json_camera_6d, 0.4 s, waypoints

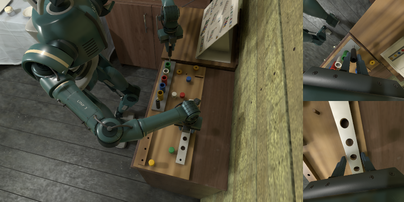R 164 130 928, 10 45 89, 96 20 -21, 46. L 95 -270 1030, 6 48 88, 96 -27 8, 18. Base. Camera 917, -7 -49 -87
{"right": {"position": [0.164, 0.130, 0.928], "rotation": [0.269, -0.869, 0.416, 0.958, 0.197, -0.208], "gripper": 0.046}, "left": {"position": [0.095, -0.270, 1.030], "rotation": [-0.274, -0.835, 0.478, 0.959, -0.271, 0.078], "gripper": 0.018}, "base": [0.000, 0.000, 0.000]}

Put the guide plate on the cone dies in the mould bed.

{"right": {"position": [0.164, 0.135, 0.937], "rotation": [0.259, -0.870, 0.421, 0.961, 0.186, -0.207], "gripper": 0.006}, "left": {"position": [0.099, -0.242, 1.080], "rotation": [-0.273, -0.833, 0.482, 0.959, -0.274, 0.071], "gripper": 0.000}, "base": [0.000, 0.000, 0.000]}
